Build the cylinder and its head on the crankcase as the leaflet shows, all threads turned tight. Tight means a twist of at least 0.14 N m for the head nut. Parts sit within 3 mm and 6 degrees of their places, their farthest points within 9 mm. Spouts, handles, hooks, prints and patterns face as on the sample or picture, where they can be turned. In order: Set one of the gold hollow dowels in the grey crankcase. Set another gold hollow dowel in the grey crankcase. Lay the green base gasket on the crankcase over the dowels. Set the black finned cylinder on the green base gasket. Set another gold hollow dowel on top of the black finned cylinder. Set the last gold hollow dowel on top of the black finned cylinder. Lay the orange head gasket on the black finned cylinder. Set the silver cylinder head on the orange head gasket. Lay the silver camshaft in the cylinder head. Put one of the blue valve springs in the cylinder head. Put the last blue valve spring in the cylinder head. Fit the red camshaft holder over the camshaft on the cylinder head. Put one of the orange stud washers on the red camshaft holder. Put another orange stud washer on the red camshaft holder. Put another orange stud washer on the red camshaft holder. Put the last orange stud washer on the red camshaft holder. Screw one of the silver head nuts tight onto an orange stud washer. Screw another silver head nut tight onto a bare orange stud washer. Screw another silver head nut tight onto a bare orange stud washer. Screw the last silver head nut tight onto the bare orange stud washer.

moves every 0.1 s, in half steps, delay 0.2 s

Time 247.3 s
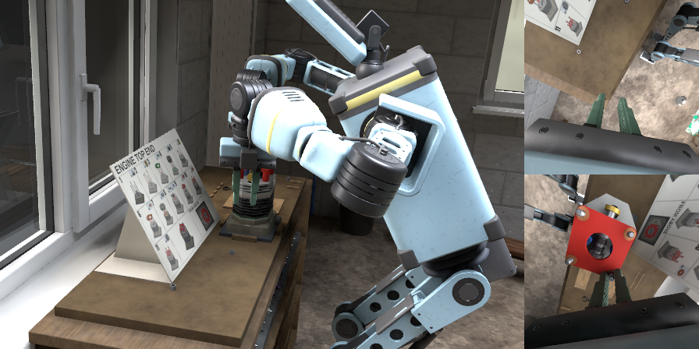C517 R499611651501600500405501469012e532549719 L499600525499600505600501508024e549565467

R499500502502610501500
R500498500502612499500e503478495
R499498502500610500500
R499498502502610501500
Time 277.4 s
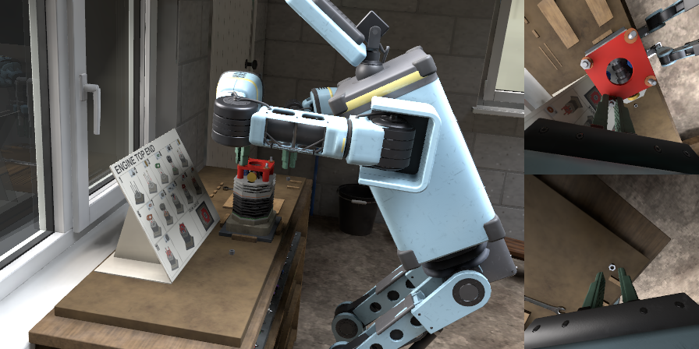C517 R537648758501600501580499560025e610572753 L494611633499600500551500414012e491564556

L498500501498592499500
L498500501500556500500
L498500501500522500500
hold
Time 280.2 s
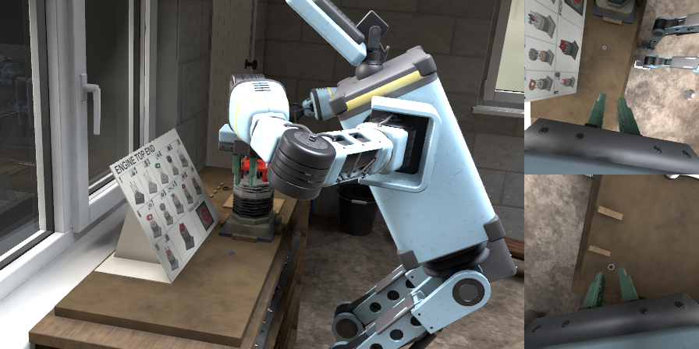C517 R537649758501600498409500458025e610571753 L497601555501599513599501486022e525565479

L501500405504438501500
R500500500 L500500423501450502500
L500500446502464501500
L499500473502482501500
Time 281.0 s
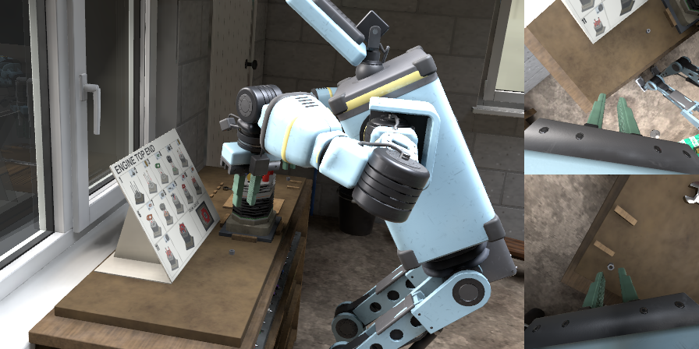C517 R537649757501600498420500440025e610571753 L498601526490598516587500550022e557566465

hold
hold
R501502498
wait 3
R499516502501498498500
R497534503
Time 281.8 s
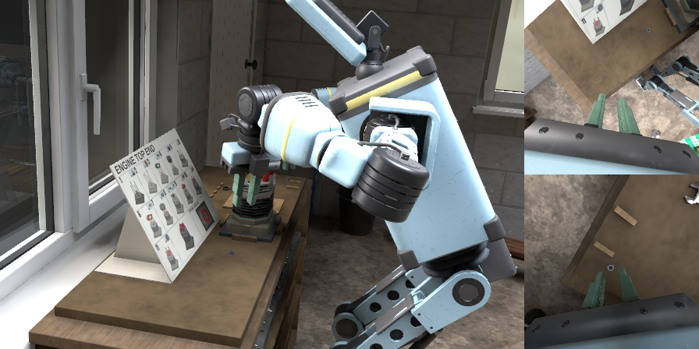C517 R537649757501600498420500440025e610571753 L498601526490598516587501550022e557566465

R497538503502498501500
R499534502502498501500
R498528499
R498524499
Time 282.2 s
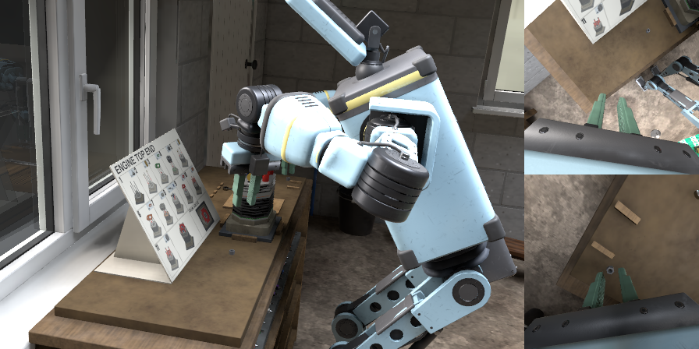C517 R537655758502600499420501439025e607571754 L498601526490598516587501549022e557566465

R500514500
hold
hold
R500500500500500500475
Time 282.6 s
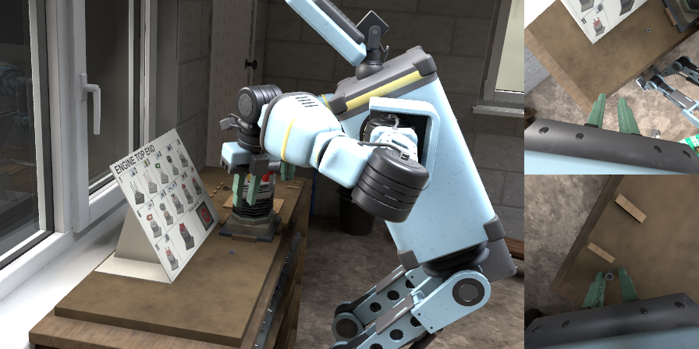C517 R537660758502600499421501439025e605572754 L498601526490598516587501549022e557566465

hold
hold
hold
hold
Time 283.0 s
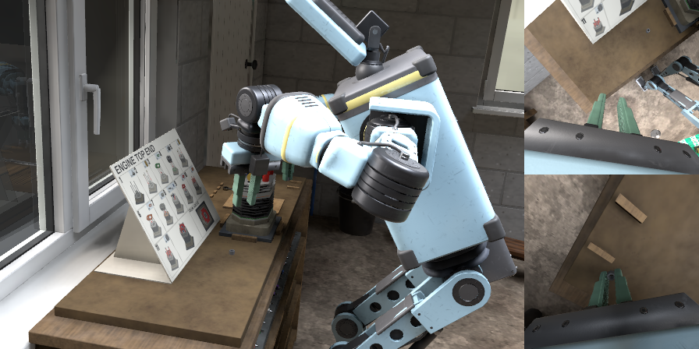C517 R537660758502600499421501439012e605572754 L498601526490598516587501549022e557566465

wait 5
R499476498500496500500
R495452488502492501500
R491442458500482500500
R484444429500470500500
R482444414501462498500
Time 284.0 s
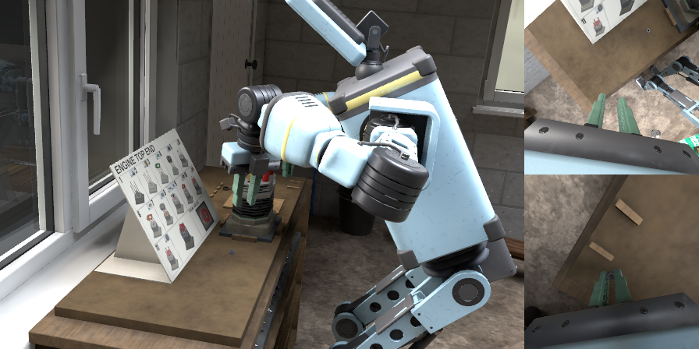C517 R536655757501600500422501437012e607571754 L498601526490598516587501549022e557566465

R483444408499460498500
R484444407498460499500
R484444407498460499500
R484446407498460499500
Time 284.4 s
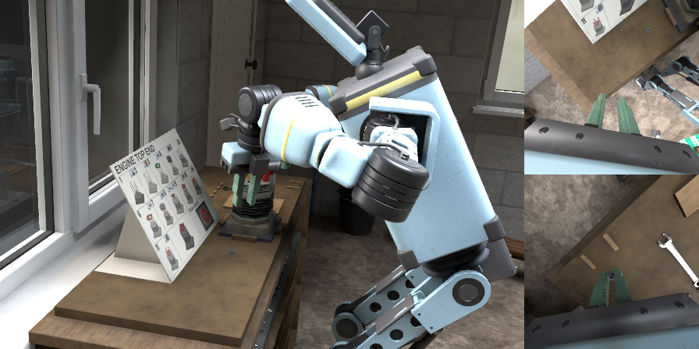C517 R533642739502600500442501419012e605570754 L498601526490598516587501549022e557566465

R483446408498460499500e448484502
R483444408500460500500e436480497
R482444406500460500500e431478496
R484446405498460499500e423476492
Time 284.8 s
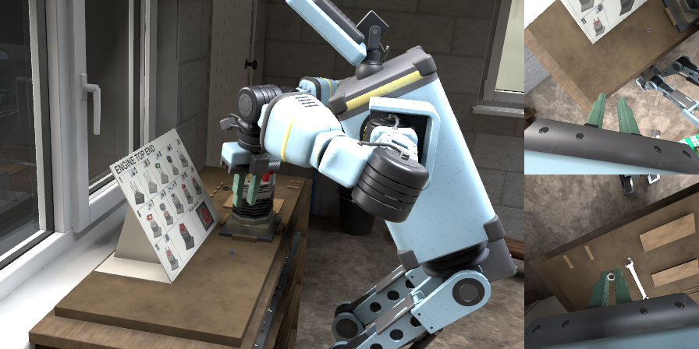C517 R530630719502600500469501405012e596568754 L498601526490598516587501549022e557566465

R484444407498460499500e423470485
R484444407498460499500e417462478
R484446407499460498500
R482452404499456498500
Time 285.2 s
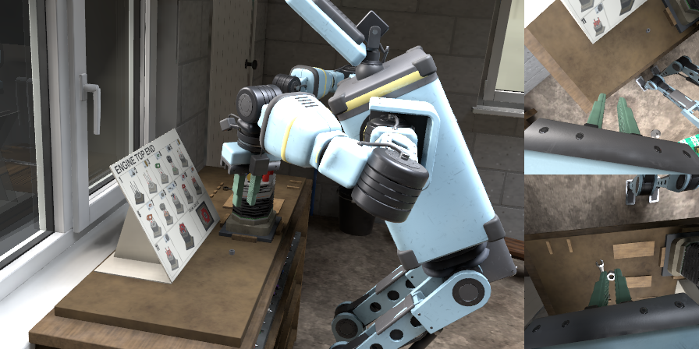C517 R526618699501600501499501400012e580562752 L498601526490598516587501549022e557566465

R481458400498452499500
R482466398498448499500e407468444
R483476396498442499500e408470434
R481486395500438500500e410476426
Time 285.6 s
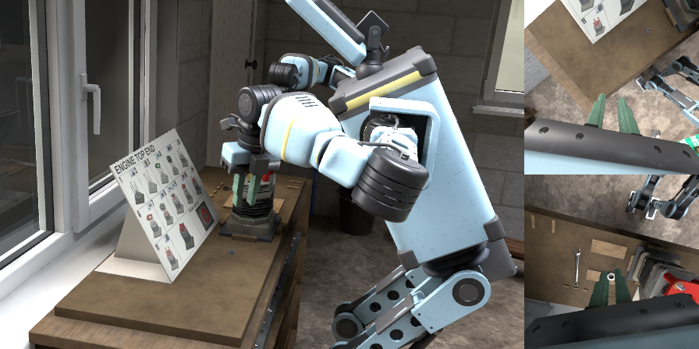C517 R522607678502600501533500405012e559555744 L498601526490598516587501549022e557566465

R481494400500438500500e417488424
R485498417498448499500e437496435
R489500441498464501500e459496452
R496502470498482501500
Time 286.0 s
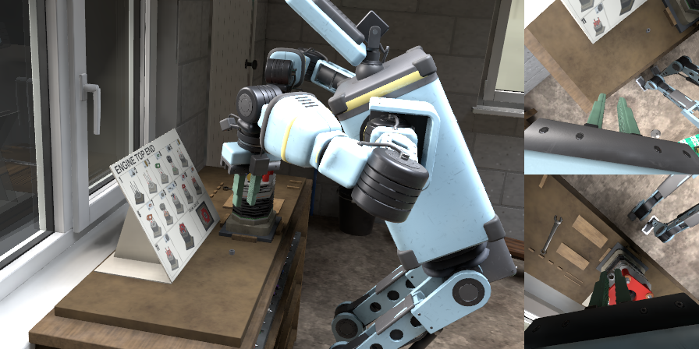C517 R518603655502600502571500430012e540549727 L498601526490598516587501549022e557566465

hold
R499500502500500500500
hold
R498502499
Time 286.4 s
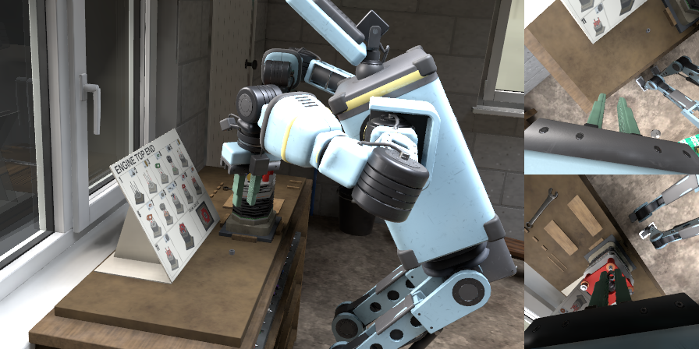C517 R517603647502600501582499443012e534549721 L498601526490598516587501549022e557566465

R498512499
R498522501
R498524501
R500522500
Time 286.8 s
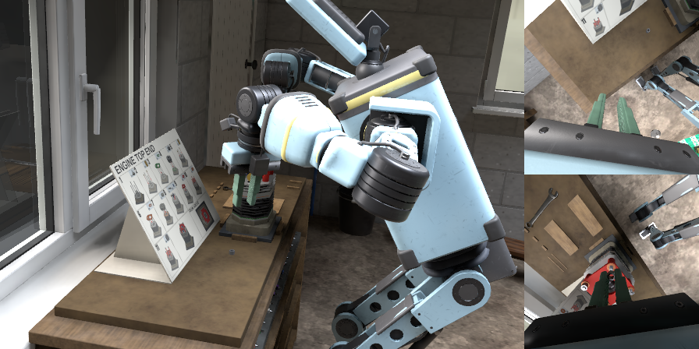C517 R516604647502600501582499443012e534549721 L498601526490598516587501549022e557566465

R500520500
R500518500
R500512500
hold
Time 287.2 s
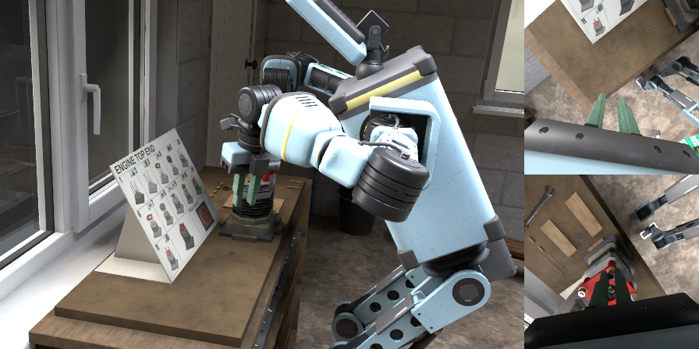C517 R516609647502600501582499443012e533552721 L498601526490598516587501549022e557566465

hold
R499504502499546502500
R499504502501594502500e502488499
R499504502502610501500
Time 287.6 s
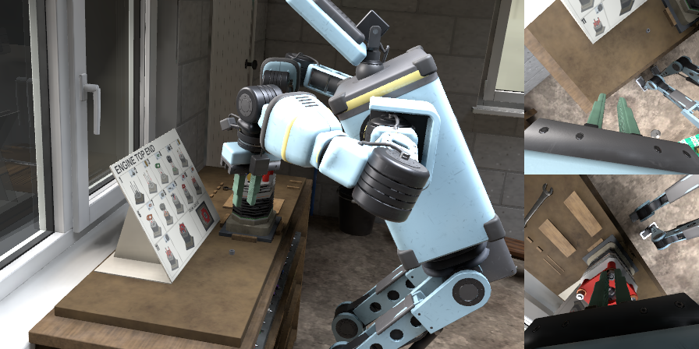C517 R516610647502600501582499443012e533553721 L498601526490598516587501549022e557566465

R500504500500612500500e503482497
R500504500500612500500
R500504500502612501500
R501502498502612501500e502482494
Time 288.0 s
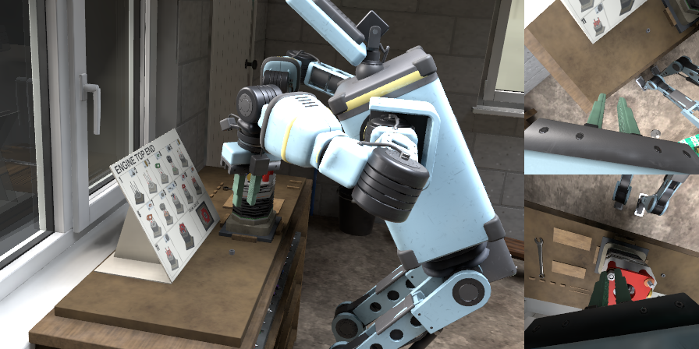C517 R516610648501600501521501402012e534550721 L498601526490598516587501549022e557566465

R501502498502610501500
R501502498500612500500e503480495
R499502498499610502500
R499502496501610502500
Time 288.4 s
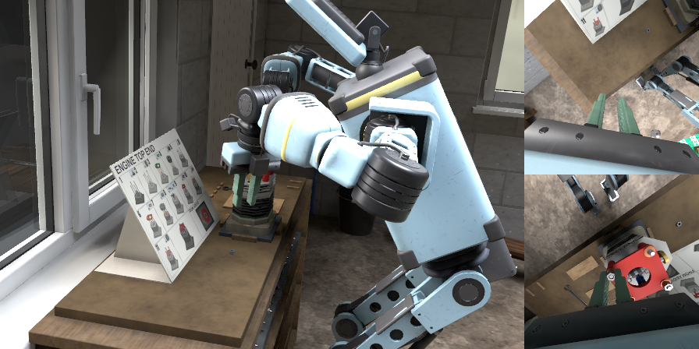C517 R516610648502600501442502419012e535547721 L498601526490598516587501549022e557566465

R499502496499610502500e503480490
R497502495499612502500
R497502495499612502500e504478493
R495502495499612502500
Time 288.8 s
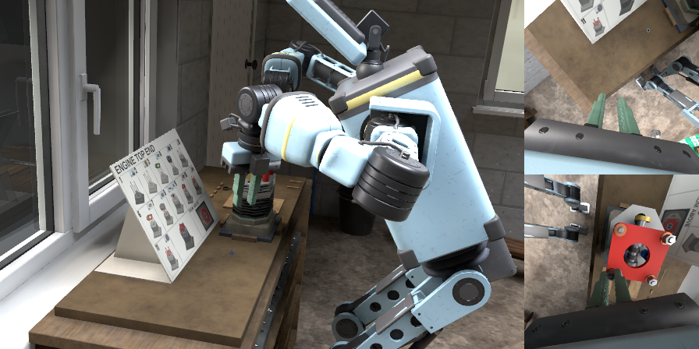C517 R517610648502600501401502488012e535542720 L498601526490598516587501549022e557566465

R495502497499612502500
R495502497501612502500e505476491
R495502497501610502500
R493502496501612504500e506472487
